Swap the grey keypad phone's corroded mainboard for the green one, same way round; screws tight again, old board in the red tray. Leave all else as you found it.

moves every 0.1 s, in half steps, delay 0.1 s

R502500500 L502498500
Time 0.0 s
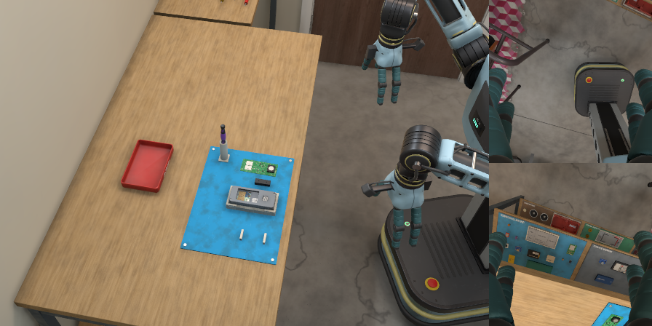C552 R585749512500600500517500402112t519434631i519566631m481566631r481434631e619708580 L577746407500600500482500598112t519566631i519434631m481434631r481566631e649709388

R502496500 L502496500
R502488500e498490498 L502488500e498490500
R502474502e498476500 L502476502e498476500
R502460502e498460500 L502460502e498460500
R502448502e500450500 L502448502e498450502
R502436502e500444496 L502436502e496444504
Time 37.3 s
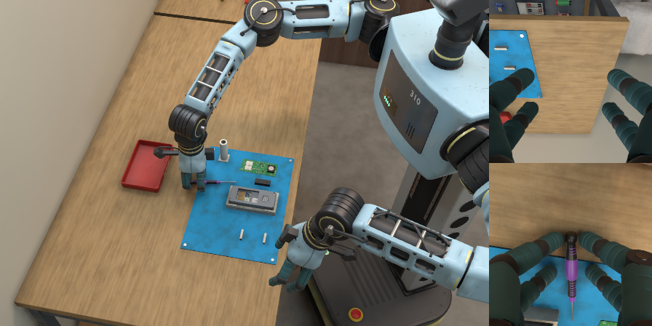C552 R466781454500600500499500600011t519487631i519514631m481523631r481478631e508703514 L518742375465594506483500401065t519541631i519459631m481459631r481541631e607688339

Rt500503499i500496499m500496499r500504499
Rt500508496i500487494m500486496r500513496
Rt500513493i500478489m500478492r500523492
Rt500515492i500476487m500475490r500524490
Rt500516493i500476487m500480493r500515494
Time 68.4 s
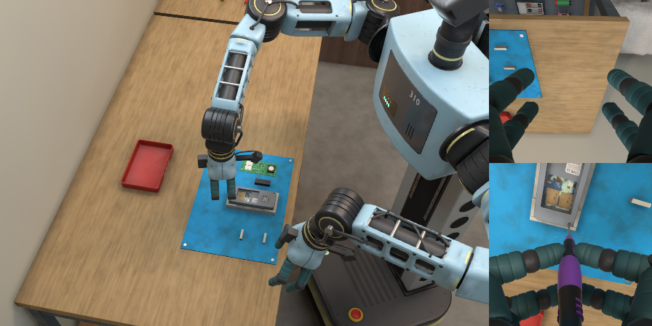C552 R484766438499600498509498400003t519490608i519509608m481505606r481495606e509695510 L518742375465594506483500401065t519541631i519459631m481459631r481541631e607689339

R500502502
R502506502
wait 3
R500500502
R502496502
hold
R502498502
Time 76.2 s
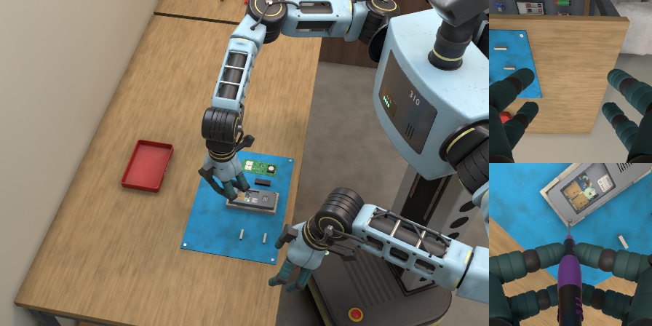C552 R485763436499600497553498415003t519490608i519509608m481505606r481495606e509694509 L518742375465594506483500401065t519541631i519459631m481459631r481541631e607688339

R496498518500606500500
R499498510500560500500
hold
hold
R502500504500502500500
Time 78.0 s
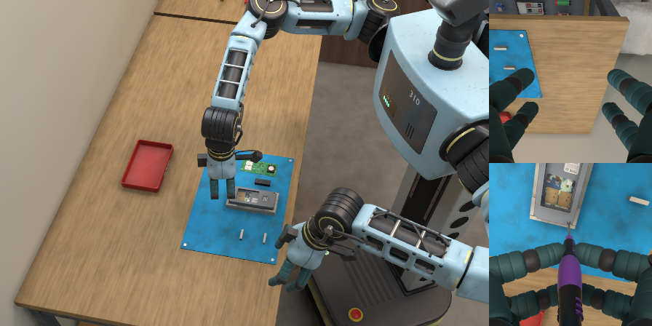C552 R484765437498600498508498400003t519490608i519509608m481505606r481495606e509693510 L518742375465594506483500401065t519541631i519459631m481459631r481541631e607688339

R502508504
R502506504
hold
hold
R500500502
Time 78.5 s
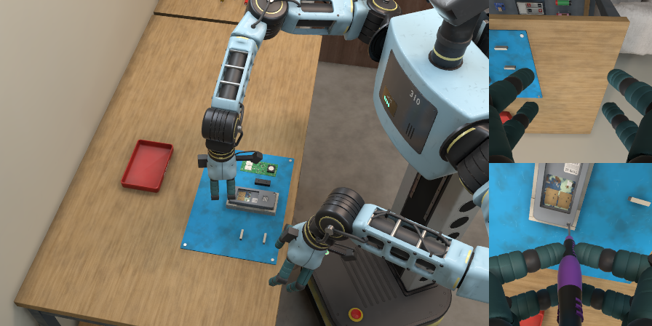C552 R484766437498600498508498400003t519490608i519509608m481505606r481495606e509693510 L518742375465594506483500401065t519541631i519459631m481459631r481541631e607688339

R502496504
hold
hold
R502502502500500500500
R502506502
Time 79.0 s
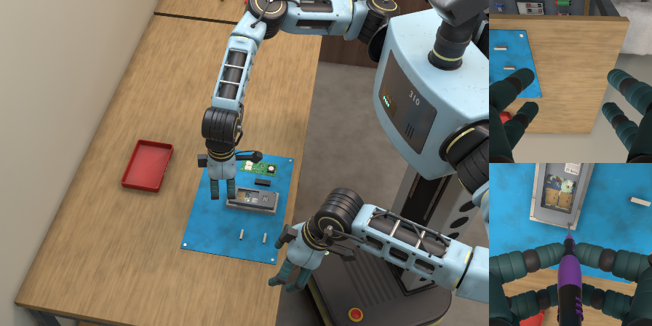C552 R484766438498600498508498400003t519490608i519509608m481505606r481495606e509693510 L518742375465594506483500402065t519541631i519459631m481459631r481541631e607688339

hold
hold
hold
R503504494500452500500
R507504487500404500500
R511504483500362500500
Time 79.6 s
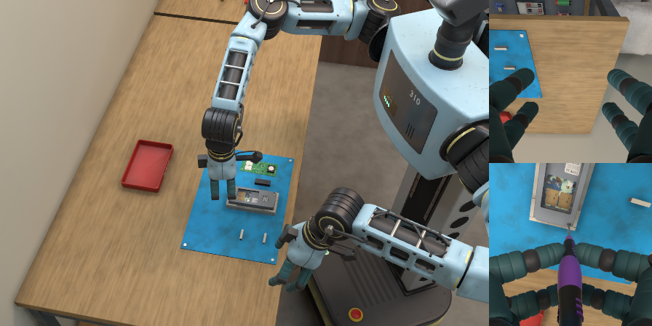C552 R484766437499600498519498402003t519490608i519509608m481505606r481495606e509694509 L518742375465594506483500401065t519541631i519459631m481459631r481541631e607688339

R515504483500348500500
R519504486500342500500
R523504490500342500500
R526504496500342500500
R526504502498340500500
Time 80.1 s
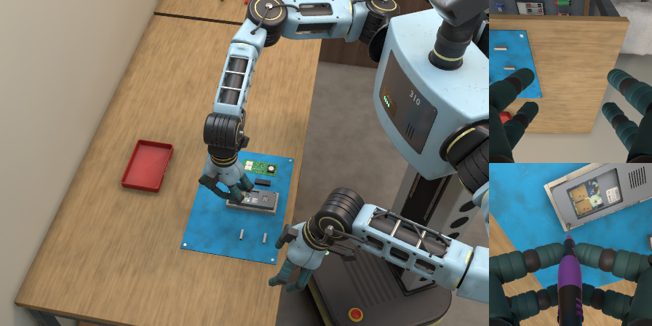C552 R488766434501600499594498467003t519490608i519509608m481505606r481495606e509697507 L518742375465594506483500401065t519541631i519459631m481459631r481541631e607688339

R527504506498340500500
R525504512500340500500
R522504516500342500500
R518504520500342500500e497504512
R514504525500342498500e497502516
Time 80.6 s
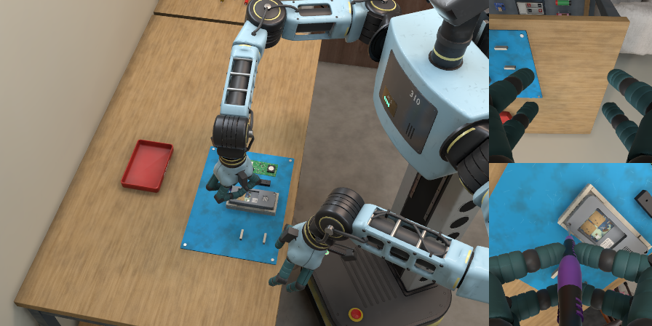C552 R492766435501600500573499569003t519490608i519509608m481505606r481495606e509698509 L518742375465594506483500401065t519541631i519459631m481459631r481541631e607688339

R508504527500340498500
R504504528500340498500
R499504528500340500500
R492504527500342500500
R488504525500342500500
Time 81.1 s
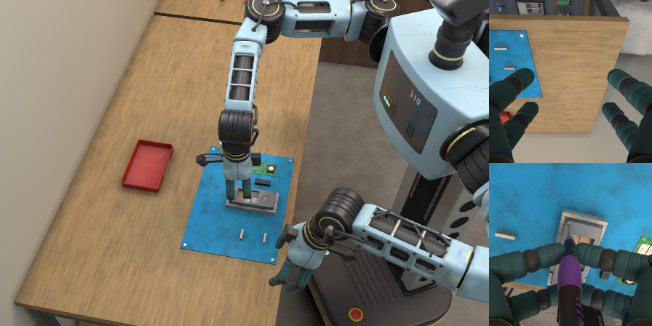C552 R493766440500600502472498596003t519490608i519509608m481505606r481495606e508699513 L518742375465594506483500402065t519541631i519459631m481459631r481541631e607688339

R484504522500342498500
R481504516500340498500
R477504512500340500500e498504502
R476504506500340500500 Le498502500
R476504500500342500500
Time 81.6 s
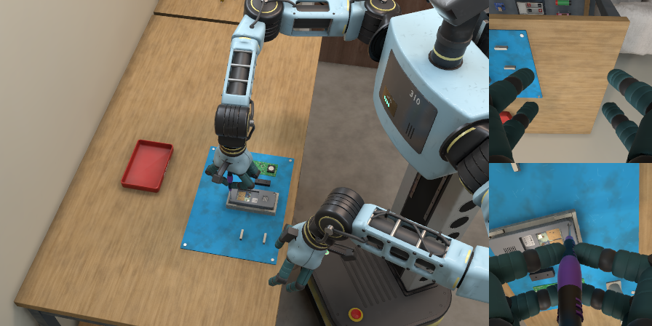C552 R490766443498600501402498519003t519490608i519509608m481505606r481495606e508700516 L518741375465594506483500402065t519541631i519459631m481459631r481541631e607688339

R478504496500342500500
R479504490500342500500
R483504487500348502500e501502484
R489504491500390502500
R495504494500436502500
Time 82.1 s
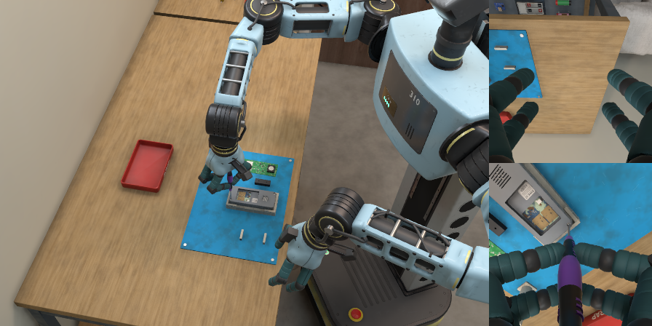C552 R485766441498600499436498423003t519490608i519509608m481505606r481495606e508701514 L518741375465594506483500401065t519541631i519459631m481459631r481541631e607689339

Rt500511491i500483485
hold
hold
hold
hold
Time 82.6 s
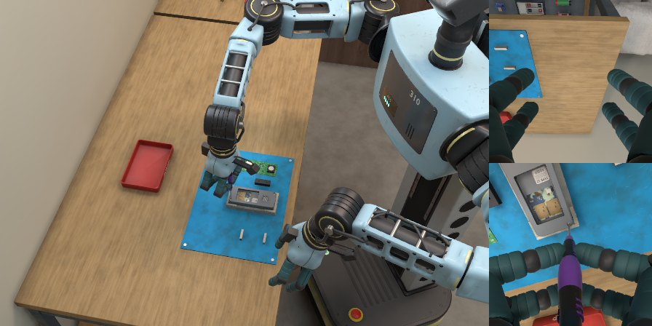C552 R485766440498600499452498412003t519490608i519509608m481505606r481495606e508701514 L518742375465594506483500401065t519541631i519459631m481459631r481541631e607689339

R500496502
R500490502502502500500
R502488504502514500500
R505490506500532500500
R509494511500572500500
R513496515500610500500
R520496516500636500500
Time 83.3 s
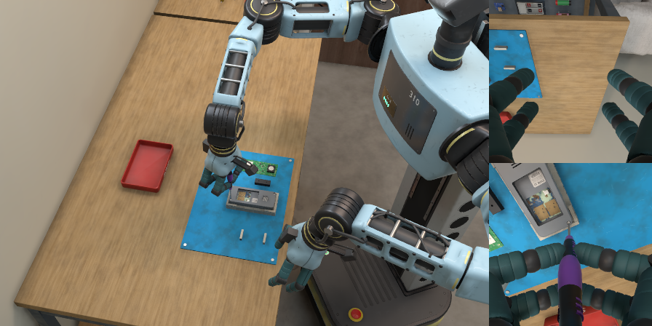C552 R485765441498600500433498426003t519490608i519509608m481505606r481495606e508700515 L518742375465594506483500402065t519541631i519459631m481459631r481541631e607689339

R521494514500648500500
R523494510500652500500
R524494504500654500500
R526496498500654500500e501486494
R525496492500654500500e501490488
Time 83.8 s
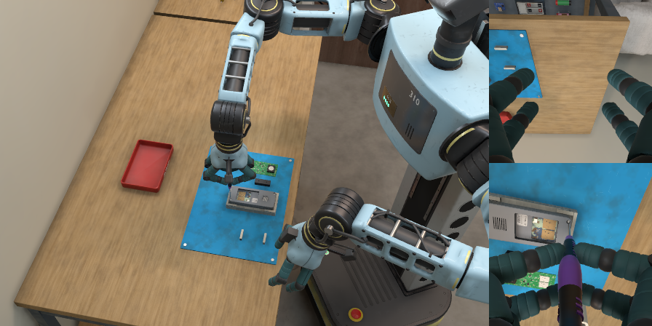C552 R489764443499600501402498519003t519490608i519509608m481505606r481495606e508699516 L518742375465594506483500401065t519541631i519459631m481459631r481541631e607689339

R521496488500654500500e500490482
R519496484500654500500e503492484
R513496483500654500500
R510498479500654500500
R504498478500656500500
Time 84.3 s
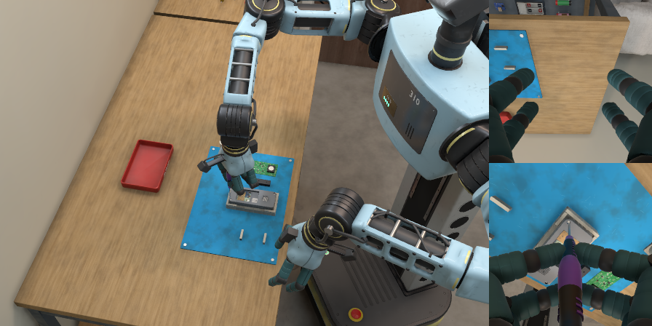C552 R493763440501600502469499595003t519490608i519509608m481505606r481495606e508697513 L518742375465594506483500401065t519541631i519459631m481459631r481541631e607689339

R498498478500656500500
R494498480500654500500
R488498483500654500500
R485500485500654500500
R481500488500654500500
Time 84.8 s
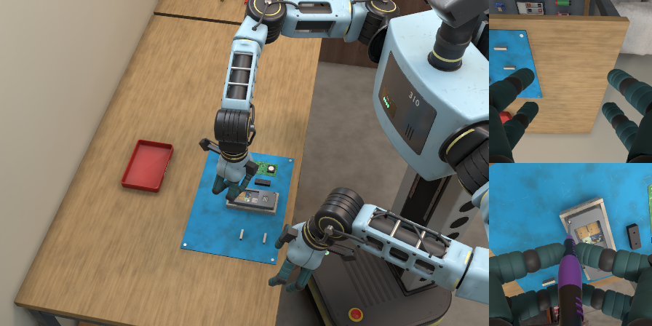C552 R492763435502600500569498572003t519490608i519509608m481505606r481495606e509696509 L518742375465594506483500401065t519541631i519459631m481459631r481541631e607689339

R479498492500654502500
R478498498500654502500e503486490
R478498504500654502500
R477498510500656500500
R479500514500654500500
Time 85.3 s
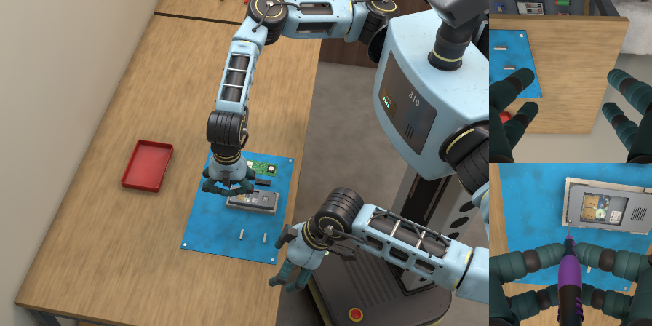C552 R488763434501600499596499474003t519490608i519509608m481505606r481495606e509694507 L518742375465594506483500401065t519541631i519459631m481459631r481541631e607689339

R481500518498654500500
R486500521500654500500
R490498523500648500500
R496498518500608500500
hold
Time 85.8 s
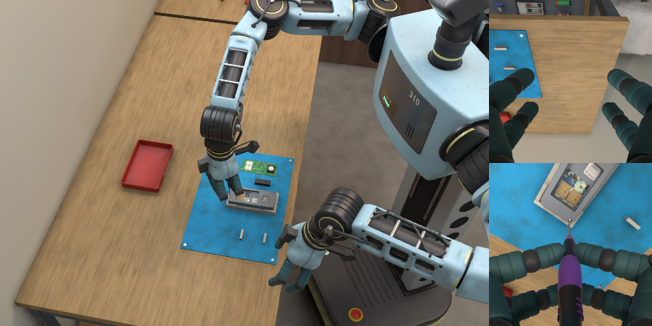C552 R484763437499600498525499403003t519490608i519509608m481505606r481495606e510692509 L518742375465594506483500401065t519541631i519459631m481459631r481541631e607689339

hold
hold
R502498502500502500500
hold
hold
